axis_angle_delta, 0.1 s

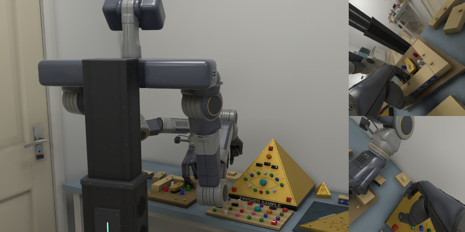R 441 -227 931, 0 0 -100, 100 0 0, 44, tips 15 17 125, 24 76 126, 6 76 126, -10 40 66, -21 39 60. L 439 -83 845, -6 -24 -97, 97 -23 -1, 35, tips 14 -22 125, 24 -72 126, 7 -72 126, -10 -43 56, -22 -42 51. Base. Camera -1164 -520 1423, 94 30 -18, 30 -95 -2

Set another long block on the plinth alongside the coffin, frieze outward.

right position: 0.0 0.0 0.0; gripper: 4.4; thumb: 0.0 0.0 0.0; index: 0.0 0.0 0.0; middle: 0.0 0.0 0.0; little: -0.1 0.0 -0.1
left position: 0.0 0.0 0.0; gripper: 4.4; thumb: 0.0 0.5 0.0; index: 0.0 -0.3 0.0; middle: 0.0 -0.3 0.0; ring: 0.0 0.2 0.2; little: 0.0 0.0 0.2
